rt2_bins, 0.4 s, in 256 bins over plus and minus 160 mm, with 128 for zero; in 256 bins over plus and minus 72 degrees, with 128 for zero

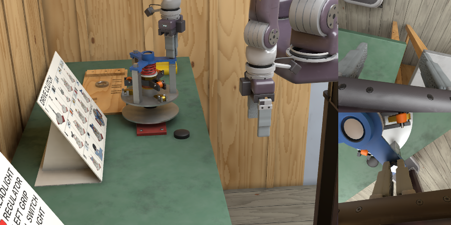R 388 -252 242, 0 0 -100, -50 -86 0, 12. L 230 329 250, 0 0 -100, 0 100 0, 94. Base. Camera 537 1544 856, -7 -90 -42, -100 9 -3

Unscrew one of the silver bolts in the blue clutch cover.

0 128 128 128 128 128 131 193 128 128 128 128 128 128 0 128 128 128
